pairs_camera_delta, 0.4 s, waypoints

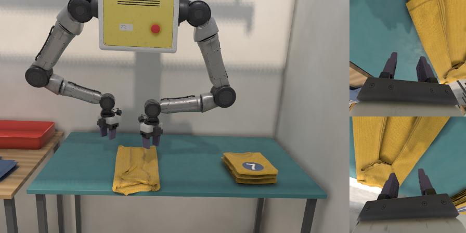R -110 129 1465, -5 96 29, 71 -17 69, 47. L -333 94 1577, -5 96 29, 83 20 -52, 47. Base. Camera 668, 5 -96 -29

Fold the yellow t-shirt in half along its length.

R: position x=+9 y=-26 z=+110 rotation rx=+2.2 ry=-24.8 rz=-5.8 | L: position x=+18 y=-9 z=+41 rotation rx=-0.5 ry=+23.8 rz=+5.6 | base forward=+0 left=+0 turn_left=+0.0
